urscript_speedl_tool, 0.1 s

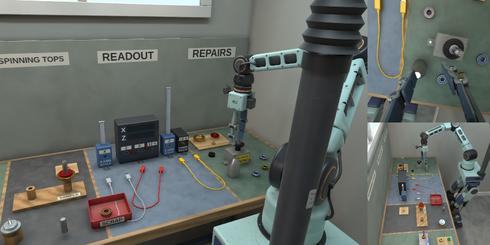R 222 474 1031, -1 100 0, 64 1 77, 55. Base. Camera 621, 1 38 93, 100 -3 0

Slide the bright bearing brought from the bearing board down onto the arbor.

speedl(in_tool([-0.059, 0.229, -0.019, 0.01, -0.01, 0.50]), a=5)
rq_move(153)
set_base([0.000, 0.000, 0.00])
